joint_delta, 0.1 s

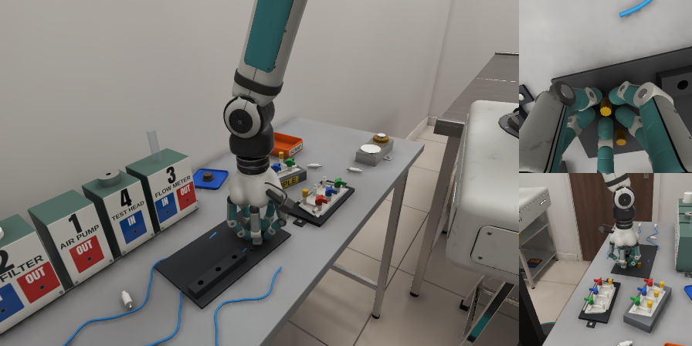R joints -9 39 122 -1 20 -1, 478 63 24, 0 -1 -100, 98 18 0, 25, tips 0 -20 147, 19 -6 147, 12 16 146, -12 17 147, -20 -6 147. Torso joints 776. Camera 191 502 452, 47 -74 -49, -86 -51 -5

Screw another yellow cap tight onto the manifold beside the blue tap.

R500501499500499500498t500502500i499501500m499499500r501498500l501500500
